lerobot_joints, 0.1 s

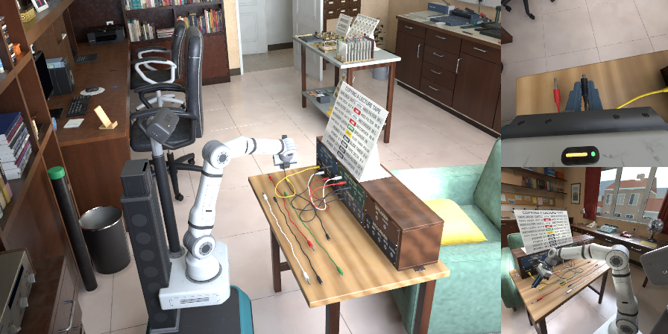R joints -30 14 95 43 58 -83, 480 392 818, -3 65 -76, 100 6 1, 10. Torso joints 124. Camera 257 -1567 1862, 3 88 -47, 100 -7 -7
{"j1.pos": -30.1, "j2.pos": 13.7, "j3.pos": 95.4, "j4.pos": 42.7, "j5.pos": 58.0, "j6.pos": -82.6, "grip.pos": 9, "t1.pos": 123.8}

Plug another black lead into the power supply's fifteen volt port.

{"j1.pos": -26.5, "j2.pos": 9.7, "j3.pos": 94.8, "j4.pos": 40.3, "j5.pos": 59.0, "j6.pos": -75.7, "grip.pos": 0, "t1.pos": 123.8}
